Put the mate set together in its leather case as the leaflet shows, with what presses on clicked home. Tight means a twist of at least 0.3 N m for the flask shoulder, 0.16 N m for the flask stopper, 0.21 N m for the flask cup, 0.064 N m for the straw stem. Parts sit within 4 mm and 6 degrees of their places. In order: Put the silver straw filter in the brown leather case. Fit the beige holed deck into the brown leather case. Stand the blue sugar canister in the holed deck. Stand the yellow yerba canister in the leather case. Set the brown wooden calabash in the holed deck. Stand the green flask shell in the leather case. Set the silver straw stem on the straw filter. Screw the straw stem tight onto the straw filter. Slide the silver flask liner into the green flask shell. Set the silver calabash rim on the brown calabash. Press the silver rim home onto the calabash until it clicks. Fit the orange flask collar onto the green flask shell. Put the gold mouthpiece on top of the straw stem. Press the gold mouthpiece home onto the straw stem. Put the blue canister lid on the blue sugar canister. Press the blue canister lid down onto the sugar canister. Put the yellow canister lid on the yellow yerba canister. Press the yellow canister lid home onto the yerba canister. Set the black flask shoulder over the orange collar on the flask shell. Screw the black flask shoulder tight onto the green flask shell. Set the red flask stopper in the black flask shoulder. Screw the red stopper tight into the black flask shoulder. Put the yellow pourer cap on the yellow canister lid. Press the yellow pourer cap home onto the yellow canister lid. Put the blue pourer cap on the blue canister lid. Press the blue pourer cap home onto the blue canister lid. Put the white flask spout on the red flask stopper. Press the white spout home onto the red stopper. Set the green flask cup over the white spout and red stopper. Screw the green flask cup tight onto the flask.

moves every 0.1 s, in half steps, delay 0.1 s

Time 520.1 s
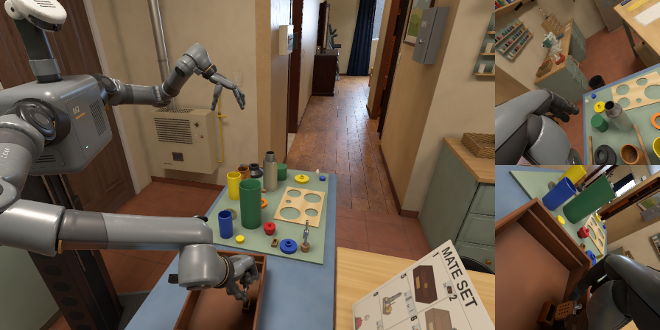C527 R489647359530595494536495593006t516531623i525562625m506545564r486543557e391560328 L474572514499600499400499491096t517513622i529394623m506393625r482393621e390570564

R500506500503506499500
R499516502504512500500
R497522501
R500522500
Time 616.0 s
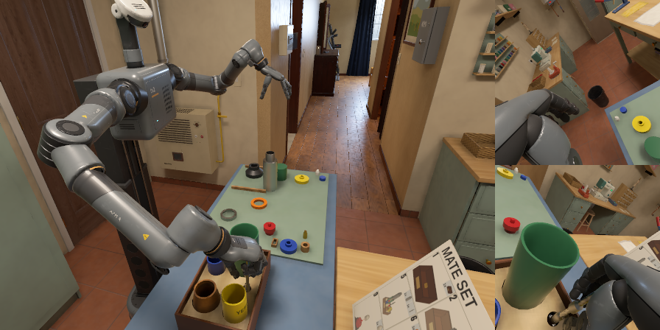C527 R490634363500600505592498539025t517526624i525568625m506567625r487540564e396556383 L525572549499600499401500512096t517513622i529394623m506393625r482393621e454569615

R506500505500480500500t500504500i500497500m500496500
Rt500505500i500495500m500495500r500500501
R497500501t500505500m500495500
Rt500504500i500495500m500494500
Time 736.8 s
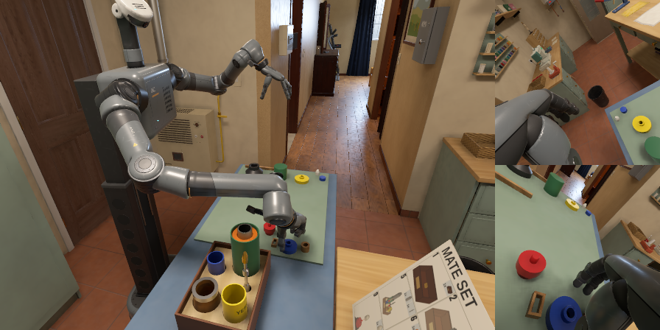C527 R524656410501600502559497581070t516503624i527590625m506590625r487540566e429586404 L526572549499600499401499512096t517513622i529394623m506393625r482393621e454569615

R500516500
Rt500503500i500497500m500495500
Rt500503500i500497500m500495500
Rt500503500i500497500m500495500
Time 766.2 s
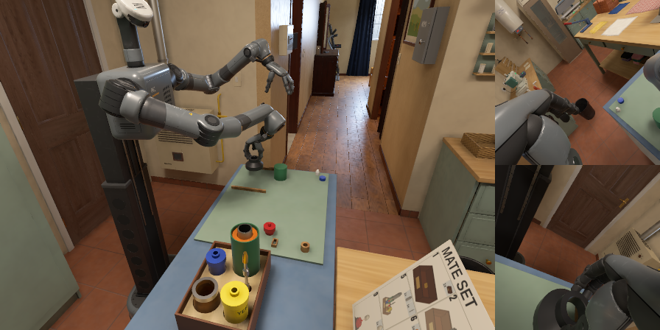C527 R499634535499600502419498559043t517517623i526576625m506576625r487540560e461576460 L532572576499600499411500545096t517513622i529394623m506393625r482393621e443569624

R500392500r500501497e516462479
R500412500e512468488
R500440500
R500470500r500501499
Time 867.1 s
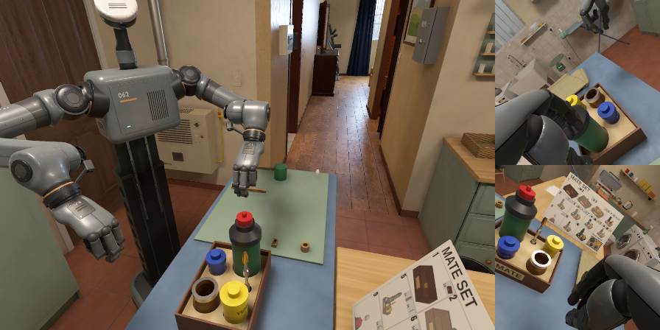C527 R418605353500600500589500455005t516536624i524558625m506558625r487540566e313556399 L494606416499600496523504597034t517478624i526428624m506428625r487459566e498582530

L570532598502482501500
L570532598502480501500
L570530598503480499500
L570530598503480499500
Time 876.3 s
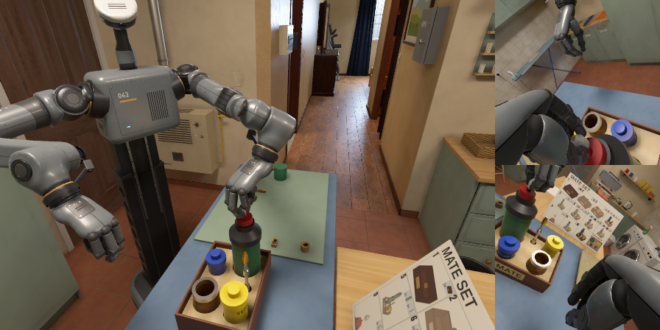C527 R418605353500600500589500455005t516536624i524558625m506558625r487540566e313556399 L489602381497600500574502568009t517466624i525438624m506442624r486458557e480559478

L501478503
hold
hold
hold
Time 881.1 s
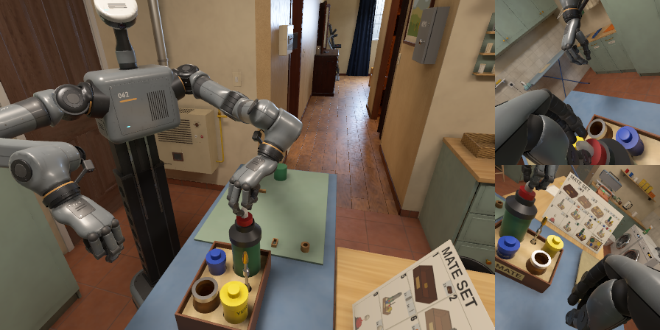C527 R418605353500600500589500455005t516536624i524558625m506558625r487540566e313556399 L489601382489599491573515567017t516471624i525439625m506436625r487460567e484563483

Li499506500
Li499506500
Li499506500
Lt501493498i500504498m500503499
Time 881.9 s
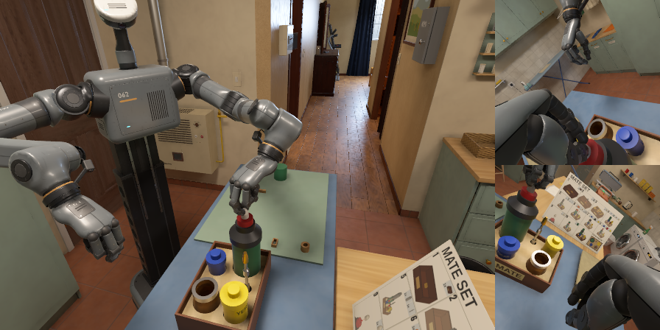C527 R418604353500600500589499455005t516536624i524558625m506558625r487540566e313556399 L489602383489599490573515567001t517462621i524448623m506439623r487460564e484564483

L500544500t500502501i500501500m500502500
L503554499t500501501m500501500
L506560496r500500501
L507560494
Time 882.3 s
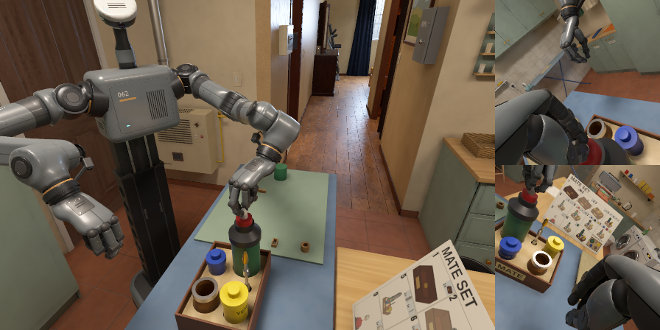C527 R418604355501600499589499455005t516536624i524558625m506558625r487540566e313556399 L489604384489599489573515567005t518464622i524449623m506436624r487460562e484565483

L506544492m500504499
L505522494t499498500m500506498
L505504494t499497499i500502499m500507498
L503502493
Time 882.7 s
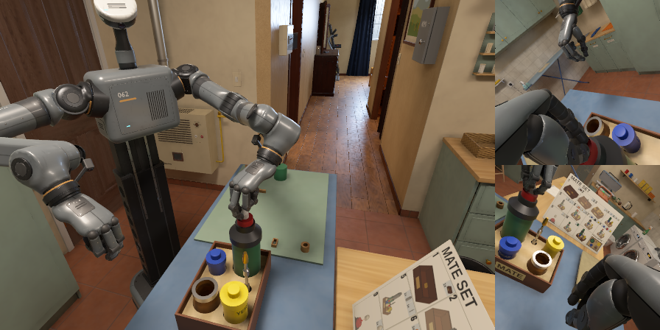C527 R418605354500600500589499455005t516536624i524558625m506558625r487540566e313556399 L489604383489599491573514567005t518463622i524449624m506436625r487459563e484565483

L502502496t500494498i500503499m500507498
hold
R501498503 Lt500491497m500508497
L499504502
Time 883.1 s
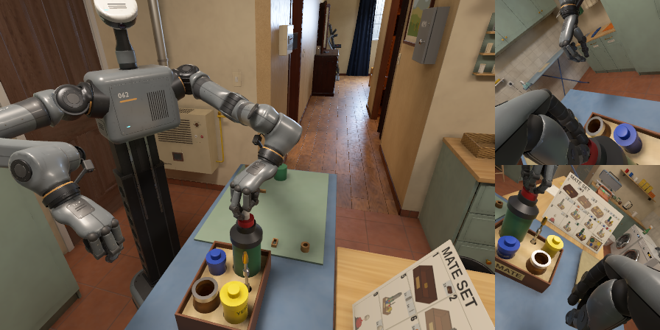C527 R418604353500600500589499455005t516536624i524558625m506558625r487540566e313556399 L489604383489599491573514567004t518464622i524449623m506436625r487459563e484565483

Lt500489497i500503499m500508497r500499499
L503502499i500504499m500509497r500499498
Lt500494498i500502499m500505498r500500499
L499500502t500500499i500500499m500501500r500501501
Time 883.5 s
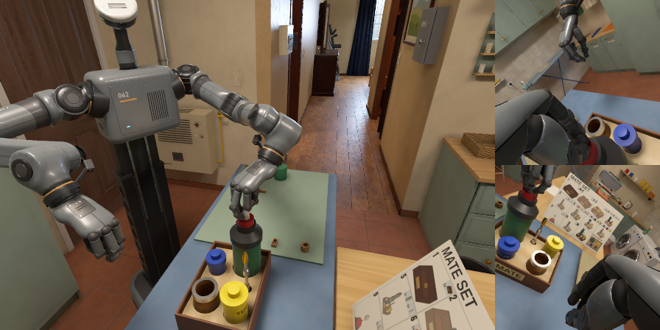C527 R418605353500600500589500455005t516536624i524558625m506558625r487540566e313556399 L490604383489599491573514567004t518463622i524450624m506436625r487459561e484565483

L498498504t500501500i500499500m500499500
L500496504t500502500i500498500m500498500
R498500499 L498496504t499500500i500499500m500500499
L498494504t500501500i500499500m500500499
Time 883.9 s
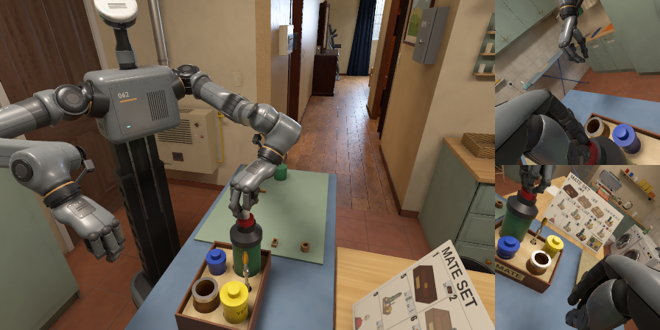C527 R418605353500600500589500455005t516536624i524558625m506558625r487540566e313556399 L489604384489599491573514567008t518466622i524448623m506434625r487460563e485566485

L499492502t500507501i501491501m500495500r500500501
L499492502t499515501i502482501m500489500r500500502
L500488500t499507501i501486501m500496500r500500502
L500478500t499508500i501488500m500495500r500500502
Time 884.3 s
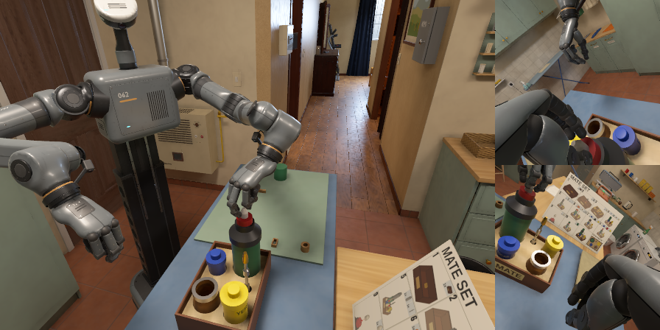C527 R418605353500600500589500455005t516536624i524558625m506558625r487540566e313556399 L489602384489599491573514567029t517476623i525433624m506427625r487460564e485565485

L500470500t500506500i501492500m500496500r500500502
L500470500t500505500m500497500
L497478501m500501500
L499490502m500501500
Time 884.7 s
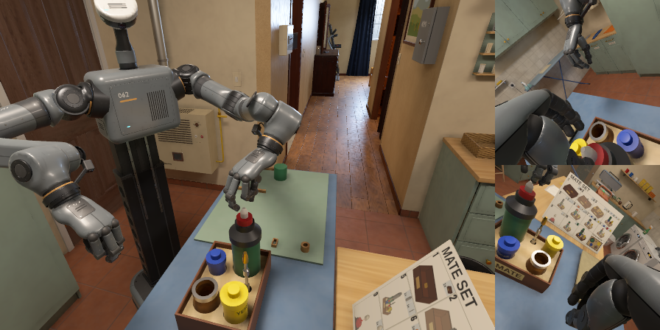C527 R418605353500600500589500455005t516536624i524558625m506558625r487540566e313556399 L489596384489599491573515567039t517481623i526426624m506424625r487460566e486563485

hold
hold
L500500500
L501494503
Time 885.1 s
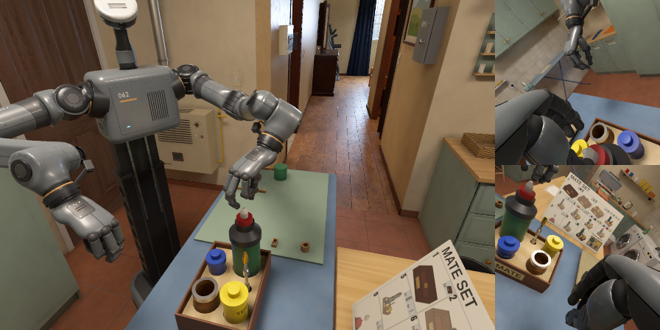C527 R418605353500600500589500455005t516536624i524558625m506558625r487540566e313556399 L489596384489599491573515567040t517481623i526425624m506425625r487460566e486563485

L502482510e511494514
L508478530501498498500t500505500i501494500m500495500
L517486560501494498500t500511500i501489500m500489500
L524502588503490499500t500516500i501485500m500485500
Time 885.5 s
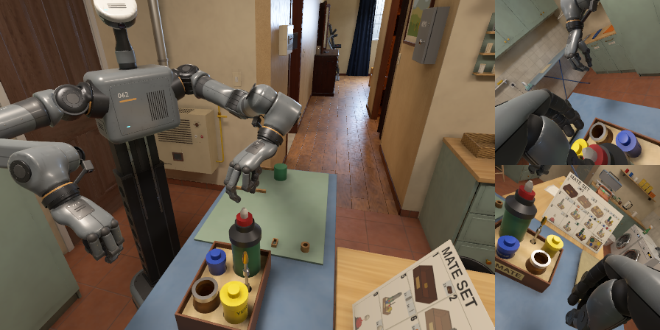C527 R418605353500600500589500455005t516536624i524558625m506558625r487540566e313556399 L491592390490599491572513569050t517486623i527420624m506419625r487460566e492565493

R503498503 L531518606503488499500t500513500i501488500m500487500
L535530617503486499500
L534536619503486499500i500497500m500497500
L531538620504488500500e516526624
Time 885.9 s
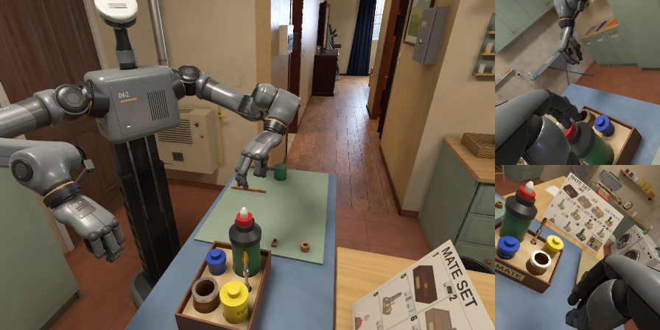C527 R419605353500600500589500455005t516536624i524558625m506558625r487540566e313556399 L499598415493599491564511576075t517499623i528408624m506407625r487460566e499576518

L531538620504488500500t500501500
L533538620504488500500
L535538621503488497500
L535538621503488497500
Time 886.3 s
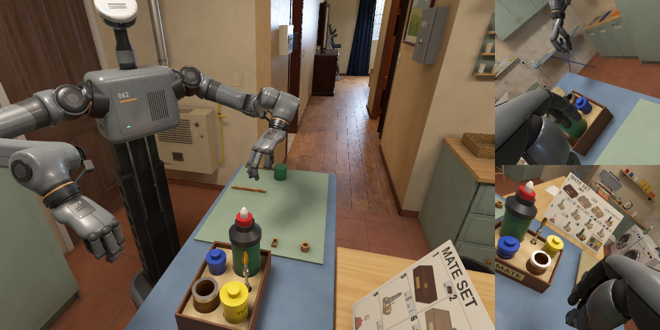C527 R418605353500600500589500455005t516536624i524558625m506558625r487540566e313556399 L506606442495600493557509582076t517500623i528407625m506407625r487460566e499579546

L533538620504488500500
L534538619504488500500
L534538619504488500500
L534536619504488500500
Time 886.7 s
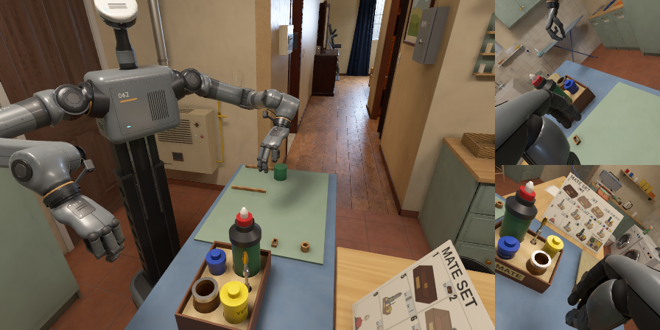C527 R418605353500600500589500455005t516536624i524558625m506558625r487540566e313556399 L514614468496600495549507587076t517500623i528407625m506407625r487460566e492576570

L534536619505488498500
L536538619505486498500
L534538619504486500500
L534538619503488499500
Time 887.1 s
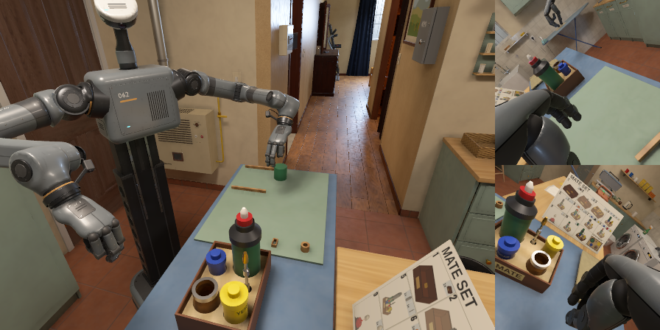C527 R418605353500600500589500455005t516536624i524558625m506558625r487540566e313556399 L521622495498600497539504592076t517500623i528407625m506407625r487460566e481572586

L533540616503488497500
L531544606505488498500
L528550594504488500500
L522550572504492500500e479504512
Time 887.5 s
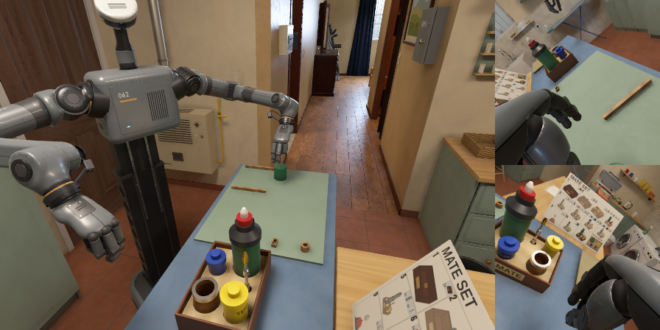C527 R418605353500600500589500455005t516536624i524558625m506558625r487540566e313556399 L528630516499600499532502595076t517500623i528407625m506407625r487460566e472573593

L514546542503496499500e491504505
L505534518
hold
L500502500
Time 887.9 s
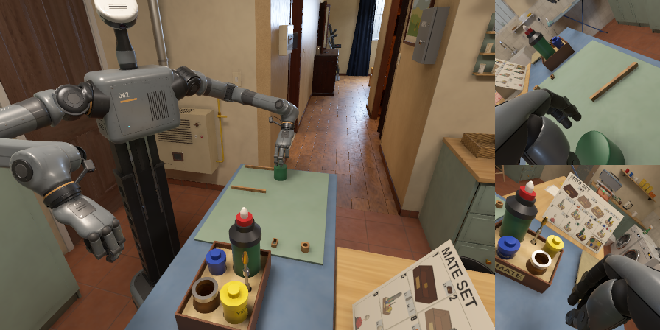C527 R419605353500600500589500455005t516536624i524558625m506558625r487540566e313556399 L530639525500600500529500596076t517500623i528407625m506407625r487460566e469574595

hold
hold
L500516500497500501500
L499532502t500496500i500504500m500502500
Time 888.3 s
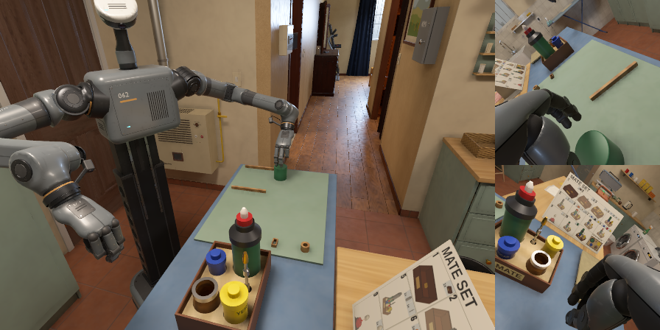C527 R418605353500600500589500455005t516536624i524558625m506558625r487540566e313556399 L530640525499600499529501596076t517500623i528407625m506407625r487460566e469575595

L499538502497500501500t500494500i499506500m500505500
L497538501t500494500i499506500
L498528499t500494500i499506500m500505500
L500516500t500494500i499506500m500505500
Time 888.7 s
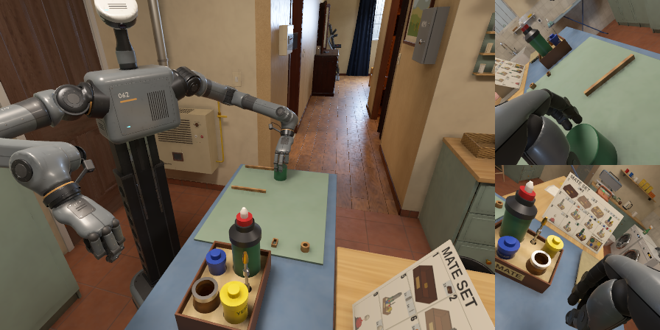C527 R418605353500600500589500455005t516536624i524558625m506558625r487540566e313556399 L530648525499600498529502596063t517493623i527414625m506412625r487460566e469579593

Lt500495500i499506500m500505500
Lt500495500i499505500m500505500
Lt500501500i500500501m500505500
Lt500499500i500501500m500500499
Lt500491500i500504500m500503499r500500499
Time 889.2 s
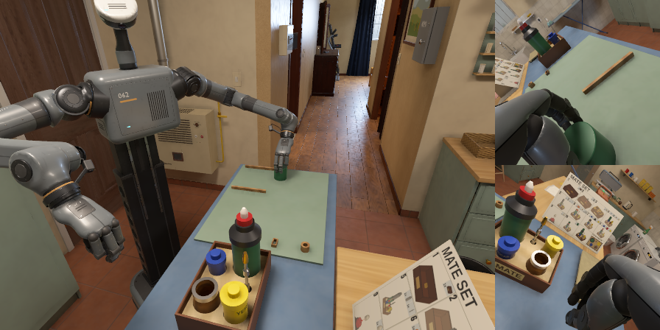C527 R418605353500600500589500455005t516536624i524558625m506558625r487540566e313556399 L530649525499600498529502596057t517492623i527418625m506418625r487460566e469579593

Lt501482499i499508499m500506499r500500497
Lt501478498i499510499m500509499
Lr500500497
Li499511499m500511498r500500497
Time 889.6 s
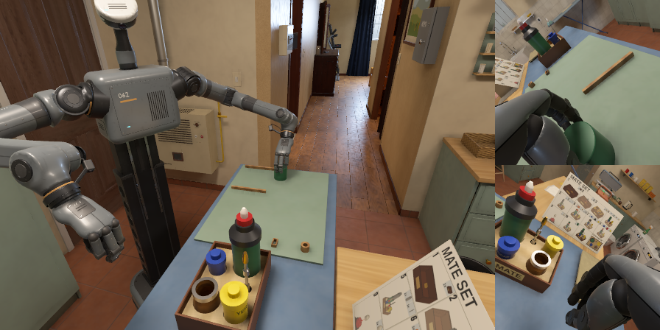C527 R418605353500600500589500455005t516536624i524558625m506558625r487540566e313556399 L530649525499600498529502596054t516489624i527418625m506417625r487460564e469579593

Lt502480497r500500497
Lr500500497
hold
Lr500499497
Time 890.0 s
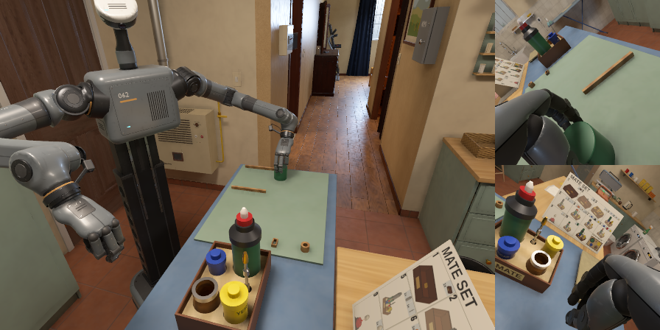C527 R418605353500600500589500455005t516536624i524558625m506558625r487540566e313556399 L530649525499600498529502596054t516489623i527419625m506417625r487460560e469579593

hold
L498490499
L496472494t503480498r500499499
L493452477500502500500
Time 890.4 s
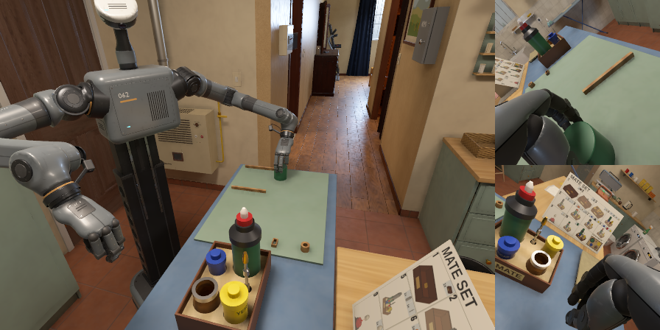C527 R419605353500600500589500455005t516536624i524558625m506558625r487540566e313556399 L529647524499600498529502596054t516489623i527419625m506417625r487459557e469578594

L486440450500506500500
L479438425500508500500e530480487
L475440405500510500500e539482478
L473444395500512500500e545490468
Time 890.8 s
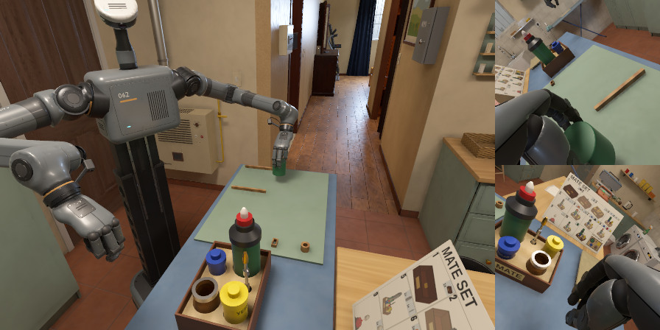C527 R418604353500600500589500455005t516536624i524558625m506558625r487540566e313556399 L526635512499600498534502594054t517489624i527419625m506418625r487458557e474574591

L471448390499512502500e549496459
L469450389497512501500
L469448389498512499500
L469448389498512499500
